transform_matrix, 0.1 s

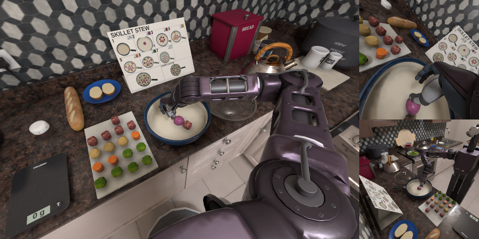R 464 -187 98, 0 0 -100, 97 25 0, 32, tips 12 17 104, 20 62 105, 5 61 105, -9 34 55, -18 33 48. Base. Camera 116 -40 541, 54 -30 -79, -50 -87 0
matrix: -0.248 0.969 -0.004 0.464 0.969 0.248 0.004 -0.187 0.005 -0.003 -1.000 0.098; gripper: 0.032; thumb: 0.012 0.017 0.104; index: 0.020 0.062 0.105; middle: 0.005 0.061 0.105; ring: -0.009 0.034 0.055; little: -0.018 0.033 0.048
base: 0.000 0.000 0.000

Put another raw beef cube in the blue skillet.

matrix: -0.188 0.982 0.003 0.490 0.982 0.188 0.001 -0.137 0.000 0.003 -1.000 0.094; thumb: 0.013 0.017 0.104; middle: 0.005 0.062 0.105; little: -0.018 0.033 0.049
